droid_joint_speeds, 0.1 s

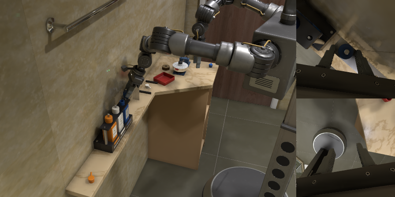R joints 108 4 -107 103 -71 14 -35, 467 -29 1012, 0 0 -100, 69 -73 0, 52. L joints 99 23 -126 77 -66 -12 13, 668 347 931, 31 35 -88, 74 -67 0, 48. Torso joints 767. Base. Camera -192 1318 1743, 50 -67 -55, -80 -60 0

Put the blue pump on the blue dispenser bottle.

[0.00, 0.00, 0.00, 0.00, 0.00, 0.00, 0.00, 0.53, 0.00, 0.00, 0.00, 0.00, 0.00, 0.00, 0.00, 0.78, 0.000, 0.000, 0.000, 0.00]
